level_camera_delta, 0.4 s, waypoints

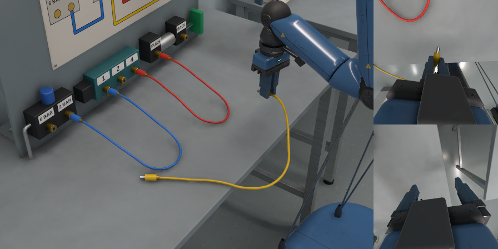R 264 821 1764, -7 100 6, 65 0 76, 94. L 208 857 1244, -1 100 -1, 77 2 64, 14. Base. Camera 955, -1 61 79, 100 1 0

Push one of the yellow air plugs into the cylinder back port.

R500500500 L537497590513474512486 B500500500
